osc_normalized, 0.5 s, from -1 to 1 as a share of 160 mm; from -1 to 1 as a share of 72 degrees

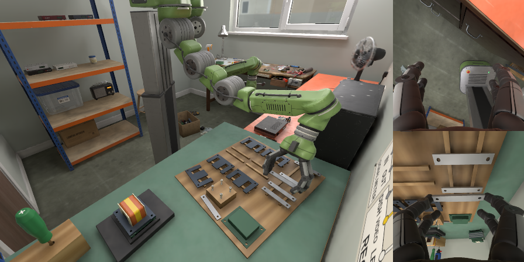R 518 -578 925, -28 -33 -90, 76 -65 0, 94, tips 18 -55 147, 18 55 147, -18 47 147, -18 -46 147. L 450 251 845, 0 0 -100, 0 -100 0, 126, tips 18 74 147, 18 -74 147, -18 -74 147, -18 74 147. Base. Camera 349 -1036 1378, -19 82 -54, 98 21 -3

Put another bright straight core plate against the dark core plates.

[-0.759, -0.314, 0.089, -0.001, -0.003, 0.034, -0.47, 0.006, -0.008, 0.000, 0.000, 0.000, 0.000, 0.000, 0.014, 0.000, 0.000, -0.013, 0.000, -0.002, 0.000, 0.001, 0.000, 0.000, 0.000, -1.00, 0.000, 0.000, 0.000, 0.000, 0.000, 0.000, 0.000, 0.000, 0.000, 0.000, 0.000, 0.000, 0.000, 0.000, 0.000]
